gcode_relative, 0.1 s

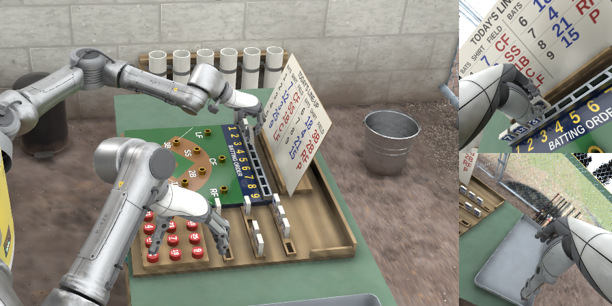R 494 -301 1190, 0 0 -100, 100 0 0, 104, tips 9 -10 133, 25 112 135, 7 113 135, -11 113 131. L 782 413 950, 18 8 -98, -98 2 -18, 7, tips 17 -39 134, 25 -62 135, 6 -61 136, -11 -47 60. Base. Camera 363 -1216 2039, 18 80 -57, 98 -18 5

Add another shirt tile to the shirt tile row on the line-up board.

T2 G91 G1 X0.5 Y0.4 Z-4.1 A0.0 B-0.8 C-1.1 S0.0
